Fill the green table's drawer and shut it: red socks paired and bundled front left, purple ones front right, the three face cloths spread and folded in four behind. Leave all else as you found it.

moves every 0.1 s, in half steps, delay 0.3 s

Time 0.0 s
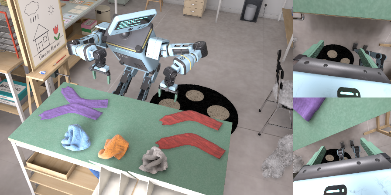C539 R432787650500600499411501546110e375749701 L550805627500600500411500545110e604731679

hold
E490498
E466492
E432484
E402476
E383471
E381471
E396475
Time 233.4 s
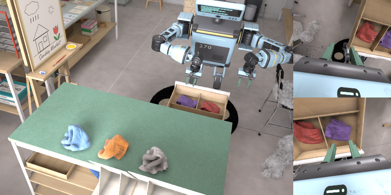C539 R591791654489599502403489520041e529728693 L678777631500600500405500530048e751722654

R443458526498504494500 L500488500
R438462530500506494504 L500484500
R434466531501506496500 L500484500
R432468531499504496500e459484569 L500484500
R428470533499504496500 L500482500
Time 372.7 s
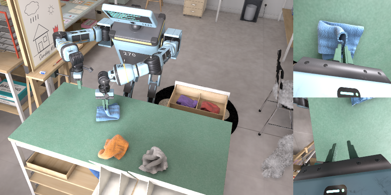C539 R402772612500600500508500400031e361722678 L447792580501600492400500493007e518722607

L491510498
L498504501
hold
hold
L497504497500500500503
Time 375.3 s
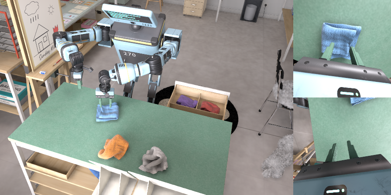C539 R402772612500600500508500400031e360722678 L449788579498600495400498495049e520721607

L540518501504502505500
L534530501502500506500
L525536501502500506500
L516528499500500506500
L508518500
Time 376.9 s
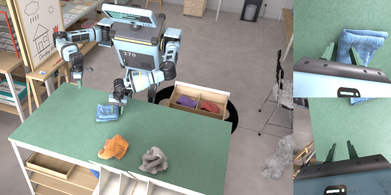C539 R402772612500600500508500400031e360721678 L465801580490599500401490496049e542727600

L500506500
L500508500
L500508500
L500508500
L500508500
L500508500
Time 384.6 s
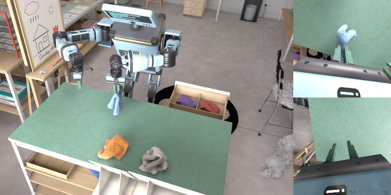C539 R402773612500600500508500400031e360721678 L468762582500600499401500513009e540707603

L589500513499506498500e588496508
L587500514499506498500e587494514
L587500514498506499500e587498518
L588500516
L588498516498504501500
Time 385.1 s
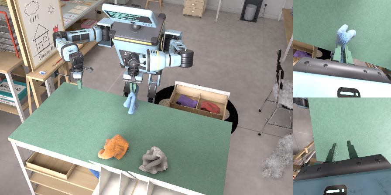C539 R402772612500600500508500400031e360721678 L490761586499600497401500517009e566706602

L588500516498506499500
L588500516499506498500
L588500516499504498500
L590500517500504500500e584512553
L593500519500506500500e584512561
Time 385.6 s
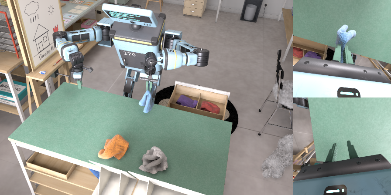C539 R402772612500600500508500400031e361721678 L517761591499600495402500521009e590707609

L594500521
L595502520498504499500
L595504520498504499500
L594504521499504498500
L592506521499504498500
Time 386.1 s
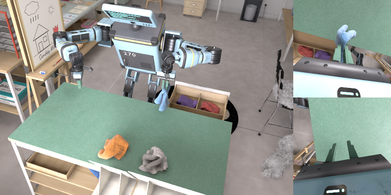C539 R402772612500600500508500400031e360721678 L543761597498600494403499525009e613712624

L590508522500504500500
L583508521500504500500
L577508521499504498500
L573510522498504499500
L567516524
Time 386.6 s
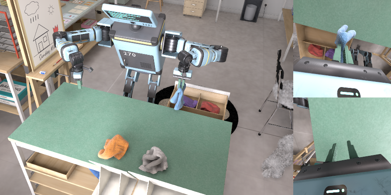C539 R402772612500600500508500400031e360721678 L568763603497600493404499528009e630721647

L562538526498502501500e514536577
Re500494500 L557560523496502501500e508540579
L546574516496502501500
L535580504494500502500
L526586495494500502500
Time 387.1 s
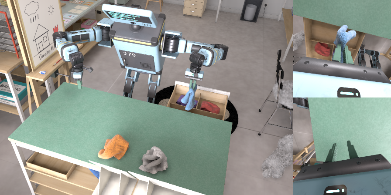C539 R402772612500600500508500400031e360722678 L587770609497600491405500530009e637730669

L519584488492502502500e498510523
L511568488
L505548488496500501500
L500526494
hold
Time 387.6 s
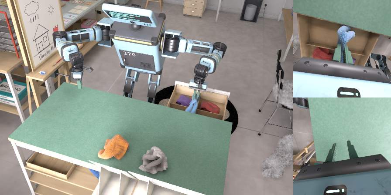C539 R402772612500600500508500400031e361721678 L595792610495599486405500531009e637734682

hold
hold
hold
hold
hold
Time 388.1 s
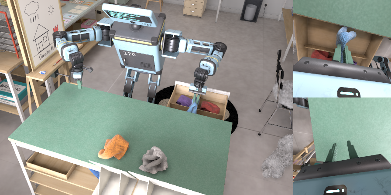C539 R402772612500600500508500400031e361721678 L595797608495599484405500530009e637734682

hold
hold
hold
hold
hold
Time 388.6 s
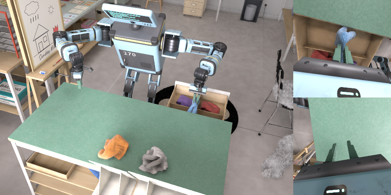C539 R402772612500600500508500400031e361721678 L595797608495599484405500530009e637734682

hold
hold
hold
hold
hold
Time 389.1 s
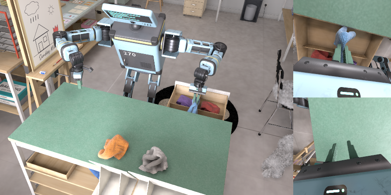C539 R402772612500600500508500400031e361721678 L595797608495599484405500530009e637734682

hold
hold
hold
hold
hold
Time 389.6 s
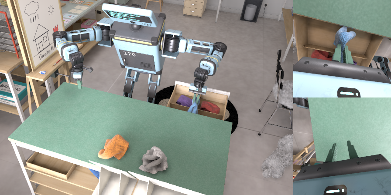C539 R402772612500600500508500400031e361721678 L595797608495599484405500530009e637734682

hold
hold
hold
L501512496498500499500
L500524492495500497500
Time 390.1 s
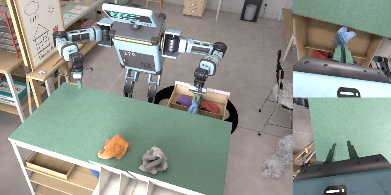C539 R402772612500600500508500400031e361721678 L595797608495599484405500530009e637734682

L502534487493500496500
L508538483492500494500e499506490
L514536483492500494500e500502492
L520530484491498492500e499496490
L530524483493498492500e498500492
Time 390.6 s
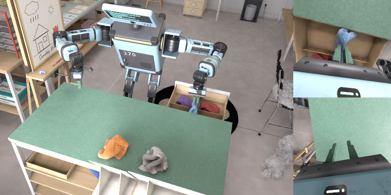C539 R402772612500600500508500400031e361721678 L595801607497598481405503530009e637733680

L538520481495498491500
L544518481495498489500
L547522484495498489500
L545520483495496491500
L541522484495496491500
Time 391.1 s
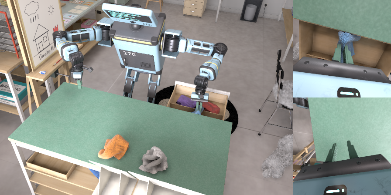C539 R402772612500600500508500400031e361720678 L604810601505597475405512528009e637734678

L538524487495498491500
L538526487496498493500
L538526487496498493500e500486479
L536528487496498493500e499482475
L534528488496498493500
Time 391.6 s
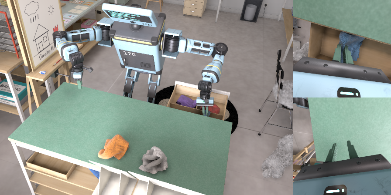C539 R402772612500600500508500400031e361720678 L615817598514595471405521525009e637733676

L533528486496498493500
L532532489
L530534489499500496500
L529536492499500496500e496494464
L524536491499498496500e493492462
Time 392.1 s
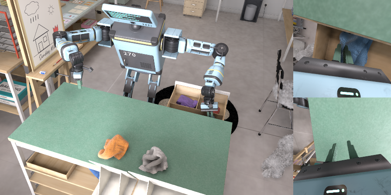C539 R402772612500600500508500400031e361721678 L626825594520593469407528522009e637730671

L519530492e493498469
L513522494
L506512498
L502506501
hold
